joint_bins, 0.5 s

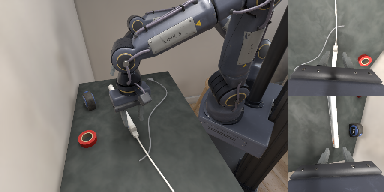R joints -52 71 -4 38 -2 59 76, 494 341 96, 20 42 -88, 38 80 47, 44. L joints 46 -3 -2 102 -15 66 -71, 252 508 90, 0 0 -100, 44 90 0, 42. Torso joints 390. Camera -30 775 488, 51 -59 -62, -78 -63 -4

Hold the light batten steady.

128 129 128 127 128 127 129 101 128 129 128 128 128 127 128 98 128
